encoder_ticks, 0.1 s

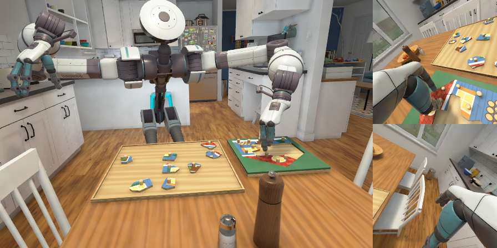R joints 119 99 -56 129 -105 94 -119, 519 -537 313, 0 0 -100, 82 -57 0, 119, tips 21 -14 152, 30 130 154, 6 130 155. L joints 140 55 -115 97 107 -40 -17, 799 237 74, -1 0 -100, -64 77 1, 11, tips 21 -36 153, 23 -81 155, 9 -54 87. Torso joints 289. Base. Camera 1424 -269 407, -91 28 -31, 30 95 -4
3402,3180,1412,3519,855,3113,694,119,21,-14,152,30,130,154,6,130,155,3639,2675,735,3157,3264,1594,1859,11,21,-36,153,23,-81,155,9,-54,87,289,0,0,2048

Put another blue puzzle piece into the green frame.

3400,3179,1409,3518,853,3111,694,119,21,-14,152,30,130,154,6,130,155,3636,2636,748,3153,3261,1590,1877,11,21,-36,153,23,-80,155,9,-54,89,290,0,0,2048
